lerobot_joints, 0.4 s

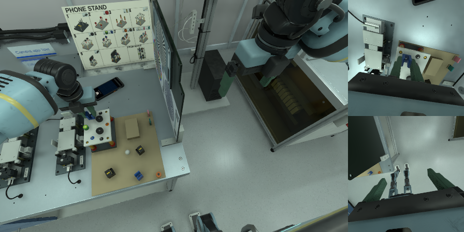R joints 108 39 -64 111 -75 115 -104, 392 -179 348, 0 0 -100, 0 -100 0, 110. L joints 104 35 -102 70 94 -79 31, 581 274 116, 0 0 -100, -5 -100 0, 23. Torso joints 492. Base. Camera 195 80 655, 46 -18 -87, -30 -95 4
{"right_j1.pos": 107.9, "right_j2.pos": 38.7, "right_j3.pos": -64.2, "right_j4.pos": 111.0, "right_j5.pos": -75.5, "right_j6.pos": 115.1, "right_j7.pos": -103.7, "right_grip.pos": 100, "left_j1.pos": 103.7, "left_j2.pos": 35.0, "left_j3.pos": -101.7, "left_j4.pos": 69.6, "left_j5.pos": 94.2, "left_j6.pos": -79.1, "left_j7.pos": 31.2, "left_grip.pos": 21, "t1.pos": 492.4, "forward.pos": 0.0, "left.pos": 0.0, "turn_left.pos": 0.0}

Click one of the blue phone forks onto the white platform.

{"right_j1.pos": 108.2, "right_j2.pos": 38.7, "right_j3.pos": -64.1, "right_j4.pos": 111.0, "right_j5.pos": -75.4, "right_j6.pos": 115.2, "right_j7.pos": -103.6, "right_grip.pos": 100, "left_j1.pos": 103.8, "left_j2.pos": 35.5, "left_j3.pos": -101.6, "left_j4.pos": 70.4, "left_j5.pos": 93.9, "left_j6.pos": -78.7, "left_j7.pos": 31.6, "left_grip.pos": 12, "t1.pos": 491.8, "forward.pos": 0.0, "left.pos": 0.0, "turn_left.pos": 0.0}
